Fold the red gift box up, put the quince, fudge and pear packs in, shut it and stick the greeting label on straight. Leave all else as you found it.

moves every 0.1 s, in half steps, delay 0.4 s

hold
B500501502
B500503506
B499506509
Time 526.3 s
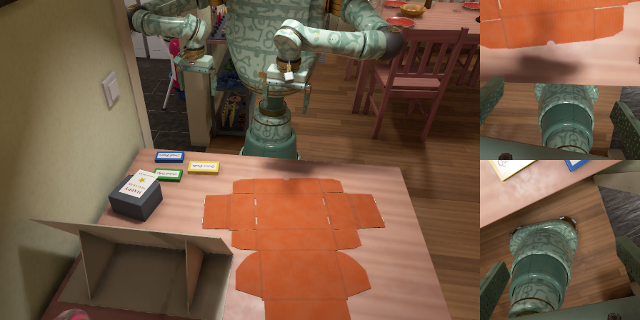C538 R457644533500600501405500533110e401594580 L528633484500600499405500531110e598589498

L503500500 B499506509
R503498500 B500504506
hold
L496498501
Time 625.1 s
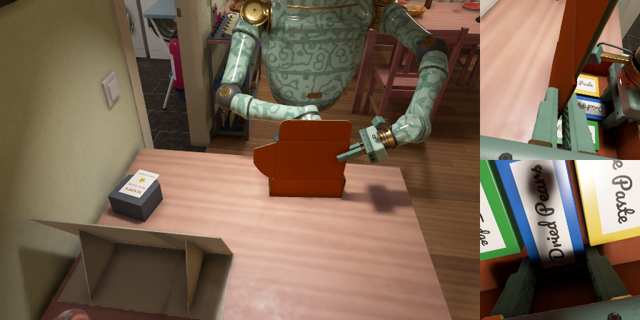C538 R548703493500600500400500504049e483645526 L567660458413550504505500600006e641602515

hold
hold
R501502502
R502500499500500500508
R502498499
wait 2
R500494503
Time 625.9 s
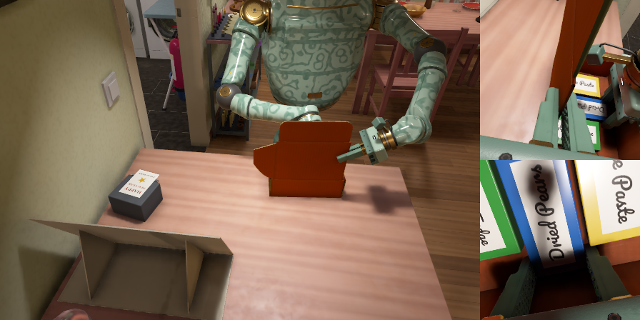C538 R548703493500600500400500504049e483645526 L567660457413550505505500600005e641603515

R498472504e496494498
R500452500
R513458483491500501500
R526476464481500501500
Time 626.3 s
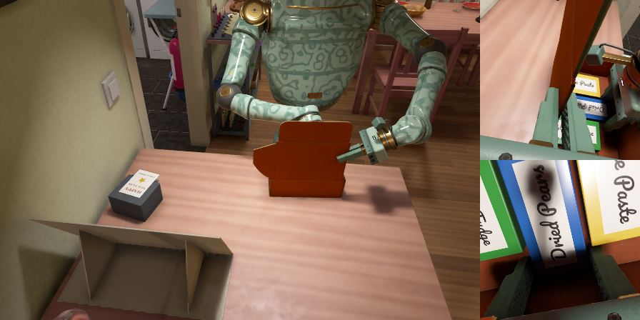C538 R548702493500600500400500504057e483645525 L567660457413550504505500600005e641603515

R533486454477500502500
R535490450478500501460
R546504437486500501460
R553518430493500500466
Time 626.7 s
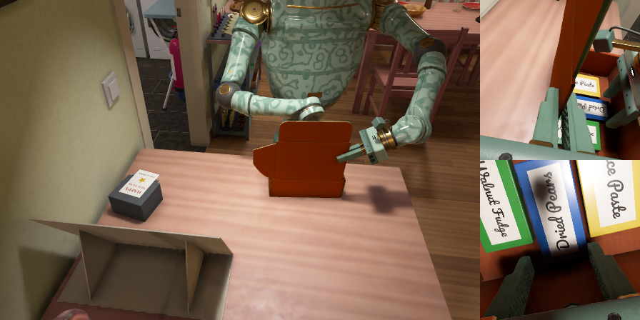C538 R551695489500600493400500504057e485642523 L567660457413550504505500600005e640603515

R538528453
R514528482
R494518499499500498500
R488508501
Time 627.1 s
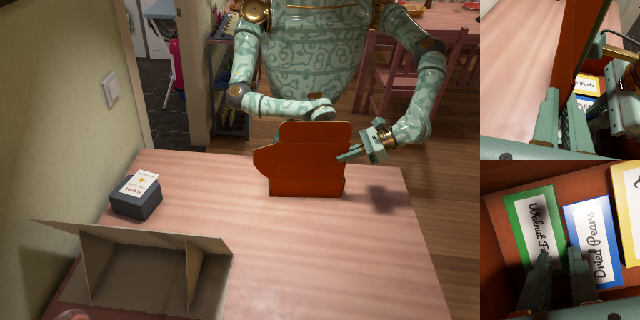C538 R560696477499599483400499504014e497642520 L567660457413550504505500600005e640603515

R484508502
R481506501
R484500502
R488486504
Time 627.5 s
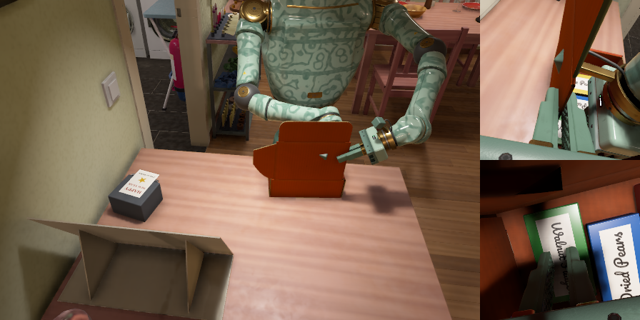C538 R561698474500598482400500504014e499642520 L567660457413550504505500600005e640603515

R478452511
R464418518
R455406523500498500500
R451412521499494498486
